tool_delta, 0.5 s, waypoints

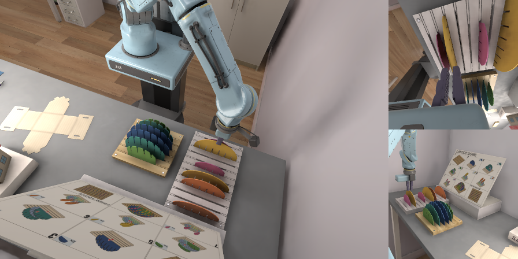R 145 551 336, 0 100 0, -33 0 -94, 8. Camera 1447, 9 82 56, 99 -11 0

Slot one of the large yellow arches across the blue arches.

R500500516500500500501
